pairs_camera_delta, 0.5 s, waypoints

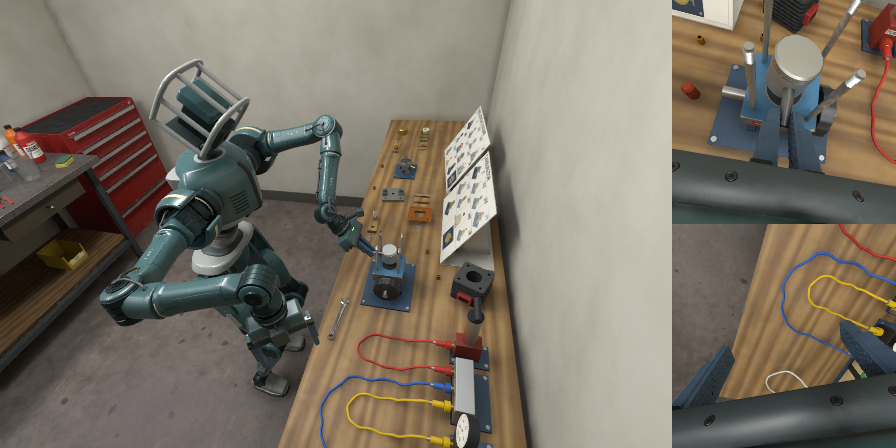R -101 275 760, 20 78 59, 92 -35 15, 110. L 120 94 1186, 75 61 26, -26 63 -73, 10. Base. Camera 992, -9 -77 -63

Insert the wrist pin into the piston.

R: position x=+0 y=+0 z=+0 | L: position x=+15 y=+2 z=-4 grip=-3 | base forward=+0 left=+0 turn_left=+0.0
